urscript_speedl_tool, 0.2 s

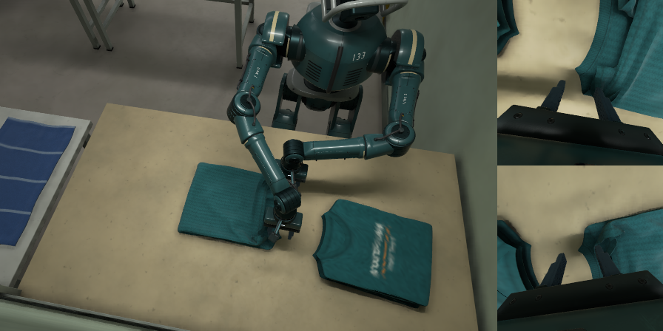R 109 1068 323, -2 99 -15, -98 1 21, 55. L 143 1069 501, 1 100 -5, -98 2 21, 55. Base. Camera 1934, 0 88 48, 100 -1 0

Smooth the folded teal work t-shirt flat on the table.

speedl(in_tool([0.010, 0.074, -0.053, -0.05, -0.01, -0.01]), a=5) # right
rq_move(128) # right
speedl(in_tool([0.003, 0.075, -0.056, -0.06, -0.01, 0.00]), a=5) # left
rq_move(128) # left
set_base([0.000, 0.000, 0.00])
